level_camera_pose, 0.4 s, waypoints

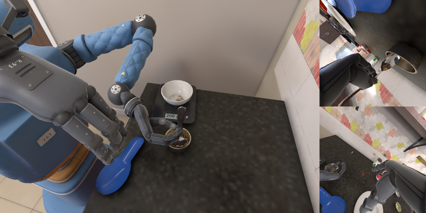R -132 221 163, 0 100 0, 94 0 -34, 96, tips 17 -13 122, 29 106 124, 6 107 125, -18 107 121. L 26 427 289, 99 2 -12, 12 -30 95, 0, tips 17 -40 123, 24 -52 124, 6 -53 124, -13 -53 120. Camera 549, -5 74 68, 100 6 0
R467555291500600500594500466096t500500500i500500500m500500500r500500500 L506607322599502488512470595000t500500500i500500500m500500500r500500500

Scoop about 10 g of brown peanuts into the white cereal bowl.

L506609323599503489512464592000t504471486i498518491m500507497r500503499
